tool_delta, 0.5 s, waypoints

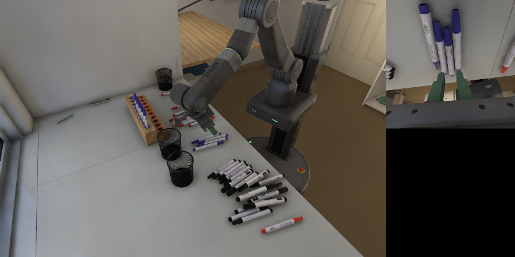R 53 622 710, 47 87 18, -36 0 93, 20. Base. Camera 1503, -3 65 76, 100 4 0

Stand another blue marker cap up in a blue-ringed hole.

R453500566 B500500500
